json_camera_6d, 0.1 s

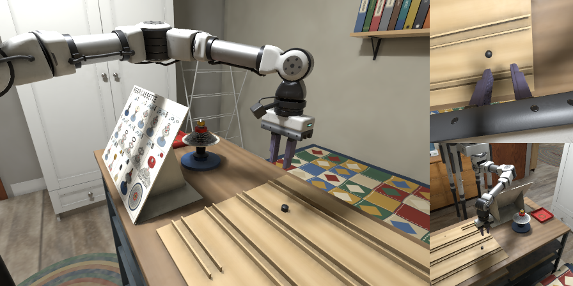R 163 43 538, -3 93 37, -60 -32 73, 29. Base. Camera 377, 3 -93 -38
{"arm": {"position": [0.163, 0.043, 0.538], "rotation": [-0.799, 0.201, -0.567, -0.600, -0.316, 0.734], "gripper": 0.029}, "base": [0.000, 0.000, 0.000]}

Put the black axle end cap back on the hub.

{"arm": {"position": [0.179, 0.084, 0.532], "rotation": [-0.493, 0.311, -0.812, -0.869, -0.209, 0.448], "gripper": 0.029}, "base": [0.000, 0.000, 0.000]}
